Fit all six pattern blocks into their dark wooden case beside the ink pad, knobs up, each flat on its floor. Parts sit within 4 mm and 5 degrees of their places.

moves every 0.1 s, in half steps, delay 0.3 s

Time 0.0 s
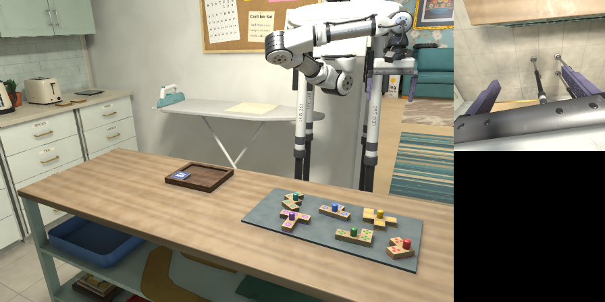C520 R628559512500600499406500535110e542516537

hold
B505502500
B517506500
B531510499
B537512499
B533511499
B519506500
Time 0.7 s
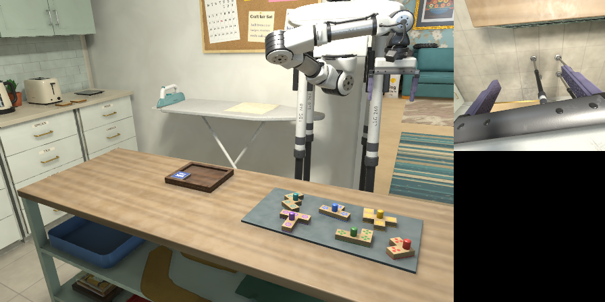C520 R628558510500600499406500535110e542516535

hold
hold
hold
hold
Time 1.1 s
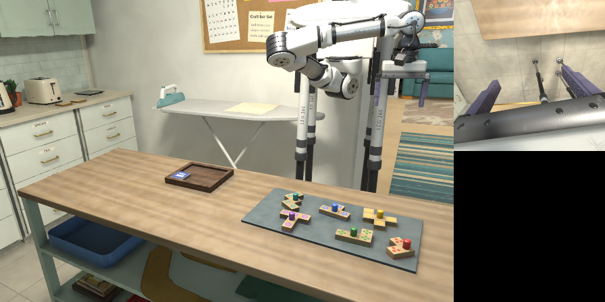C520 R627559495500600500407500536110e541516521

hold
hold
R497500497500498500460
R494504488500494500460
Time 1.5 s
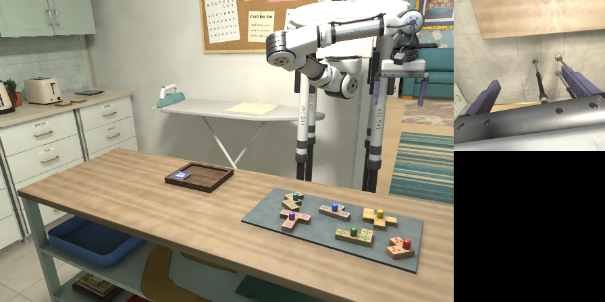C520 R627559496500600499407500536110e541516522

R487510474500486500460
R480516462500478500500
R471526448500472500460
R465538437500466500460
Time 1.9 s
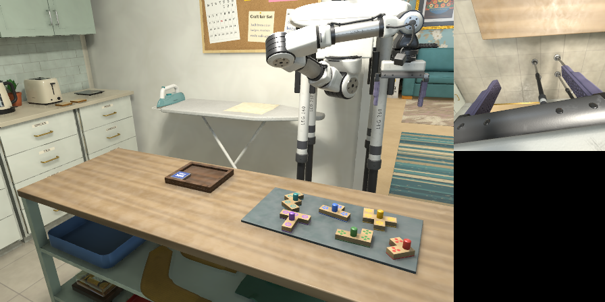C520 R626559495500600499406500534110e541516521

R461550427500460500460
R460556423500458500460e491536494
R458562423500458500500e494518501
R456566424498458501500e495526497
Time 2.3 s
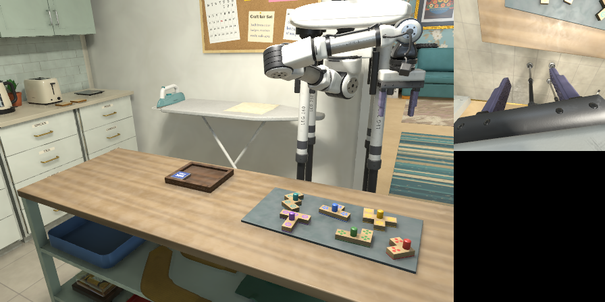C520 R620565483500600500401500511070e539525518

R457574422498456500500e494546490
R459578421498456500500
R458580423500458500500
R458582423498458501500
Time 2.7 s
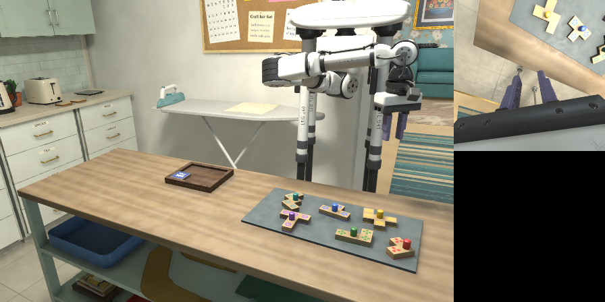C520 R611578467500600500402500481030e537533517

R458588423498458500500e508548481
R458588423498458500500
R461582431498462501500
R468570441498468501500
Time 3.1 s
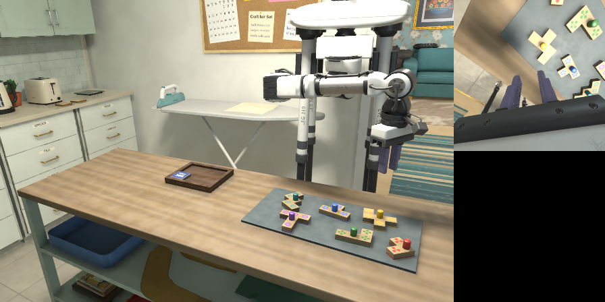C520 R603595450500600500412500452030e538545513

R479550458498478500500
R487532474498486500500
R494514488
R497504495
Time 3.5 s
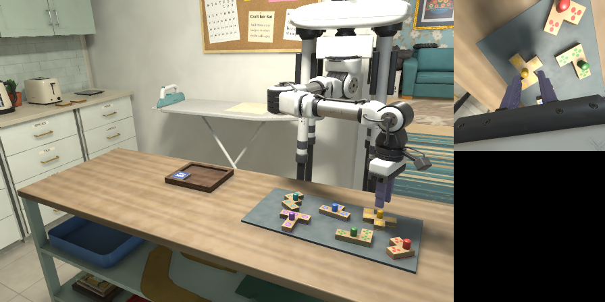C520 R595611437500600500427500431030e541554509

R499500498500498500500
hold
R502500500500500500500
hold
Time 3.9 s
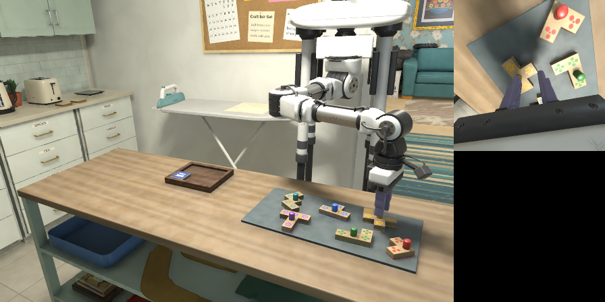C520 R594614434500600500430500428030e542556508

hold
R500494500
R500486500e498484501
R497476505500502500500
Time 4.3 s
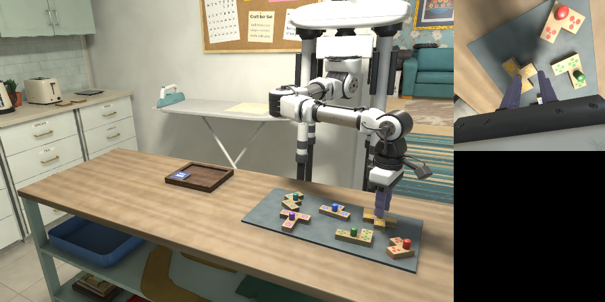C520 R594614434500600500431500428030e542556508

R494470515500504500500
R493472531500508500500
R489478547500512500500
R484486562500516500500
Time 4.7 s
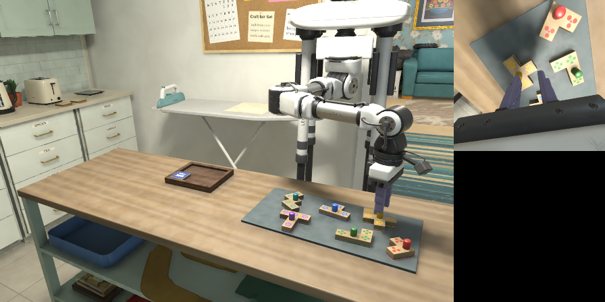C520 R594612435500600500430500428030e542554508

R483492566500518500500
R486496552502514500500
R492498533502508500500e484496523
R496500516e493492511
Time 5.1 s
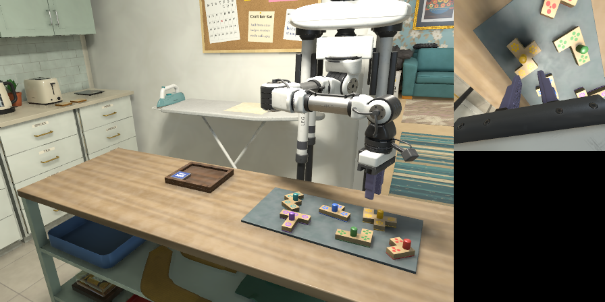C520 R591607446500600499424499436030e536552515

R499500506500502500500
R500502502
hold
R500502498
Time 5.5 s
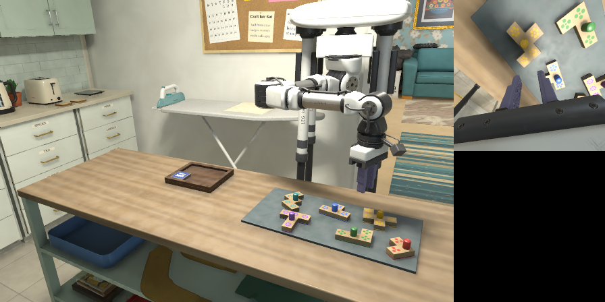C520 R590606452499600500420499440030e532551521

R503508488500496498500
R508514473500492498500
R517516444500484500500
R522514421500480502500
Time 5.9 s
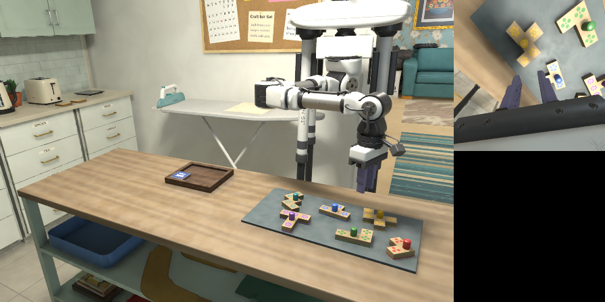C520 R590607452500600500420500440030e532551521

R522514425500480500500
R515512446500486500500e534502459
R506506473500492500500e517496479
R502500490
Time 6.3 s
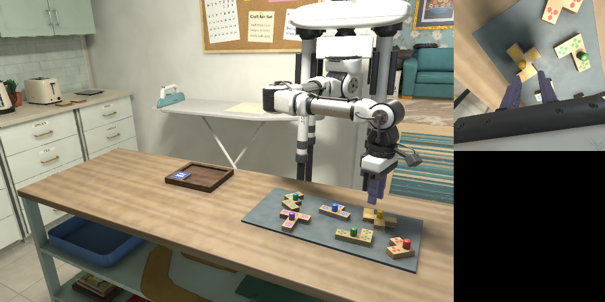C520 R593610439500600500427500431030e538553513

hold
hold
R496496509498502500500
R492490527498506500500
R483480556500516500500
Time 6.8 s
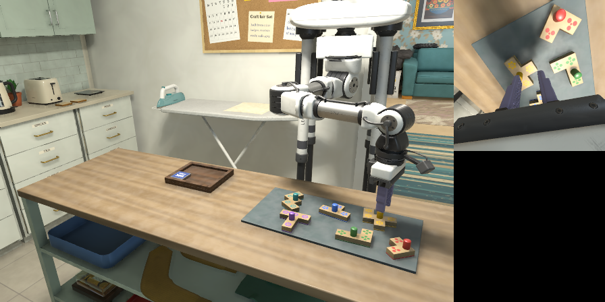C520 R595611434500600501431501427030e542553507

R478476579500522500500
R478482575500520500500e458488558
R485492556500514500500
R493498529
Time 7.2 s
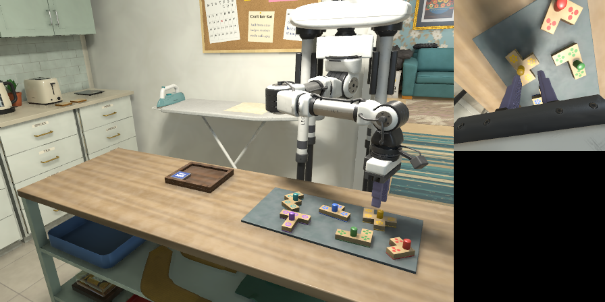C520 R594609438500600500429500430030e538553512

R498500510502502500500
hold
hold
R503504497500494500500
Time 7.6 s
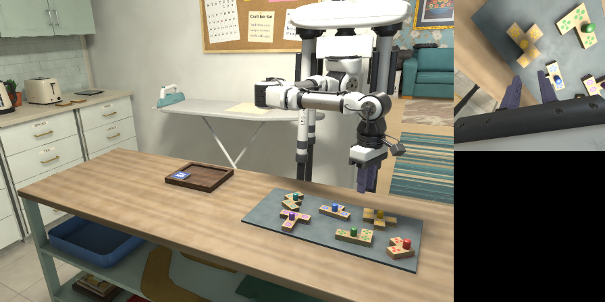C520 R590606452500600499420499439030e531552521

R506508491500484500500
R513514480500464500500
R519518470500446500500
R525522463500432500500e525508463
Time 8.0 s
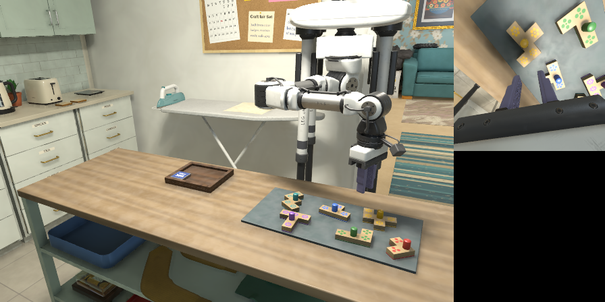C520 R590607452500600500421500438030e532552521

R528524461500428500500e532506460
R522522468500442500500e523510471
R515518479500462500500e514512483
R506510491500482500500e506502493
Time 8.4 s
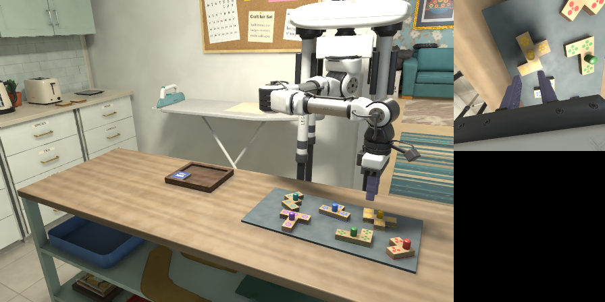C520 R593610446500600500447500415030e536554515

hold
hold
hold
R500518498
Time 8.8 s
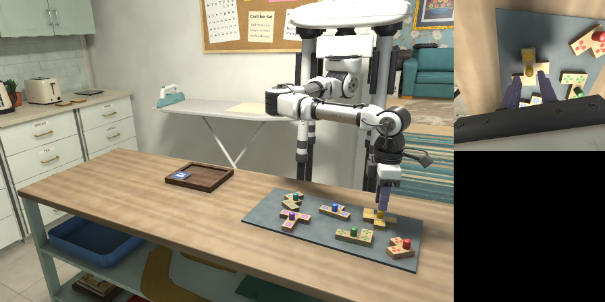C520 R597614441500600500476500403030e539555511

R502536499
R502540500
R500532502498500500470
R500518500
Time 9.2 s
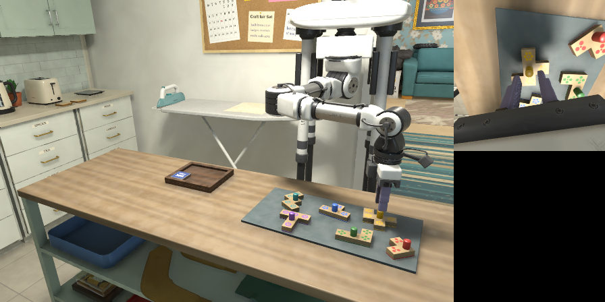C520 R597614441500600500476500403030e539556511

R500506500
hold
hold
R500500500
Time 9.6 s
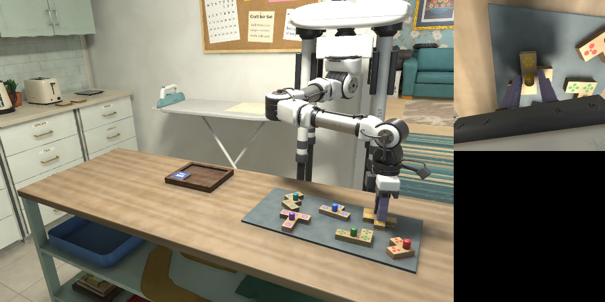C520 R597622441500600499476499403030e539560511

R500496500
R500480500
R500462500
R493446503500504500500
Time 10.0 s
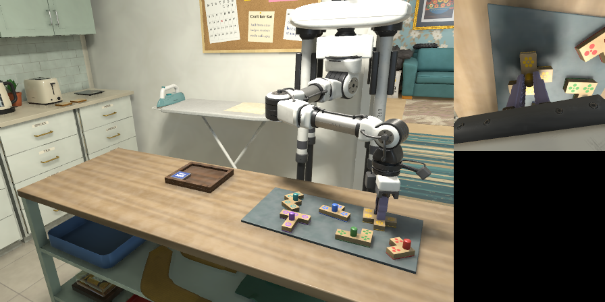C520 R597622441500600499476499403015e539560511

R486440509502510500500e489466510
R468448523502522499500
R449462535500534500500
R427482549500548500500e454490567
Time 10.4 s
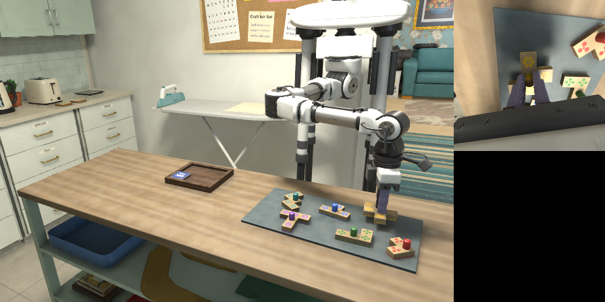C520 R597615441500600499475499403015e539557511

R415494558500558500500
R405500566500566500500e449496597
R399500571502570500500e454494602
R395498572502570500500e461494604
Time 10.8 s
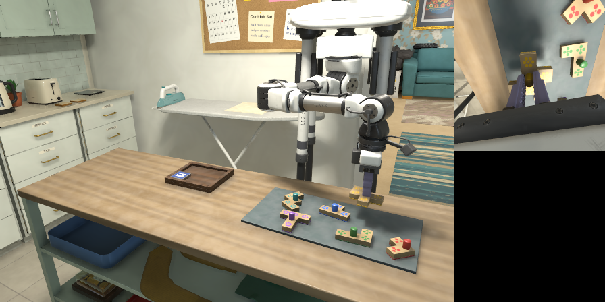C520 R586607448500600499453499412015e532552520

R395498570502570500500e467498607
R397500571500570500500e476500603
R397500571500572500500e481502607
R395502572502572500500e489500600
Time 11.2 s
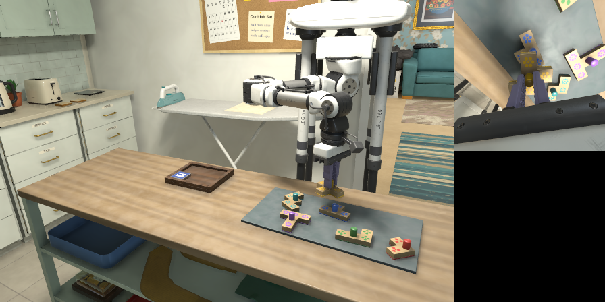C520 R566607462500600500417500445015e522551542

R395500570502570500500e494500595
R397500571502570500500e501498591
R397500571500570500500e505500585
R395500572500570500500e509502578
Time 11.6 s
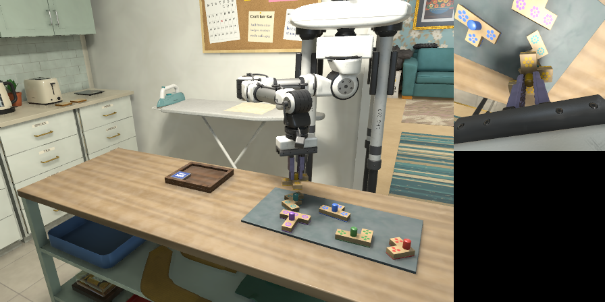C520 R544607477500600499400500494015e518552564

R395496570500570502500e511496575
R397502573501570502500e512498562
R397500571502570500500e513496552
R395500570502570500500e512498546
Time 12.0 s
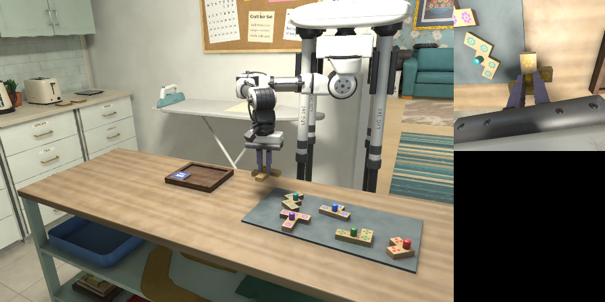C520 R522606491500600499410501543015e518552582

R395502572500572500500e511500540
R395500572500572502500e509498531
R397504573501570502500e507502522
R397504571501570502500e505504515
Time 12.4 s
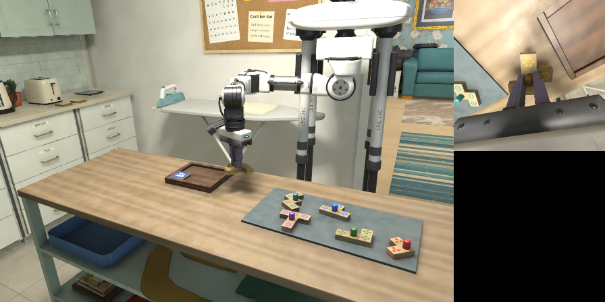C520 R500607506500600500443500582015e521552594

R398508569500568502500
R407510563500562502500
R424512552502552500500e497502495
R447508535502536500500
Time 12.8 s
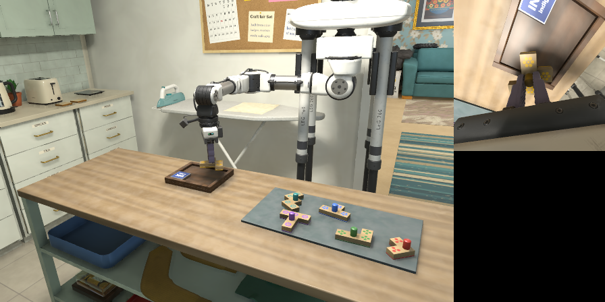C520 R478607521500600500491500600015e522552599

R466506521501522502500
R483504510500512502500
hold
R500500500
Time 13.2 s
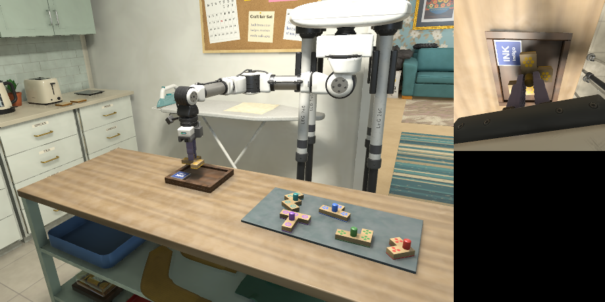C520 R461609532501600500529500596015e522553599

hold
R500502500
R502516499
R502530499
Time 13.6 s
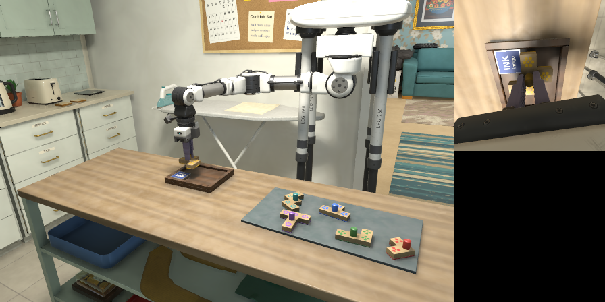C520 R459610533500600500534500594015e522553598

R502536499e500514500
R500534498e499510498
R499528498
R496522499
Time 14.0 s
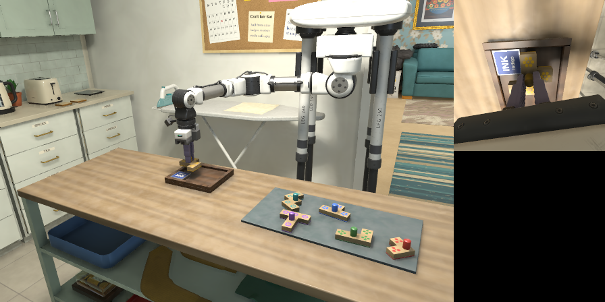C520 R460613533500600500534500594015e522555598

R496514499
R500510500
R500504500
hold
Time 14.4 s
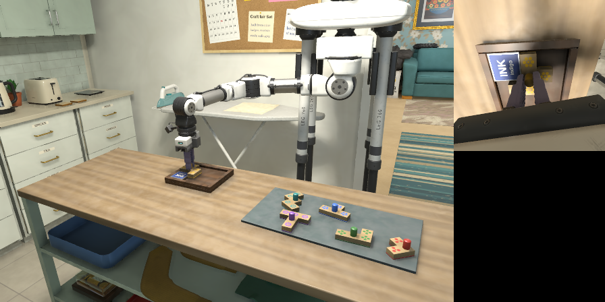C520 R459619533500600500534500594015e522558598

R500502500
hold
R500502500500500500510
hold
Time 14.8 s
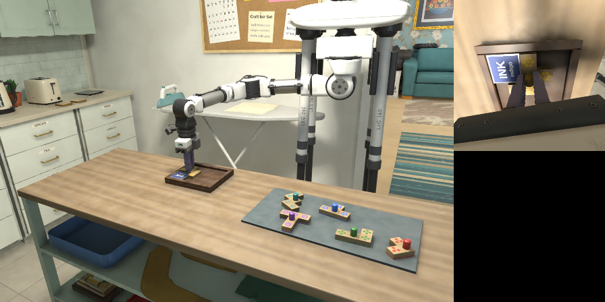C520 R459620533500600500534501594015e522558598

hold
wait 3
R500496500
R500478500
R500458500
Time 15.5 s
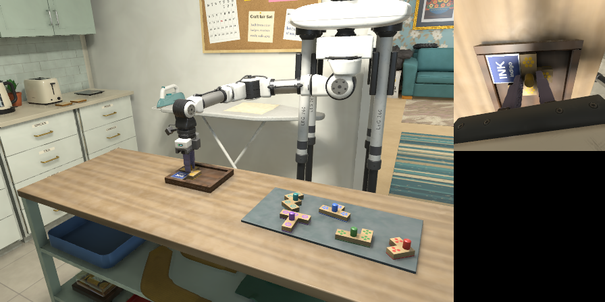C520 R459620533500600500534500594025e522559598

R505454497500498500500
R515464489500496500505
R530476476500490500500e500484502
R547486464500484500500e500488502
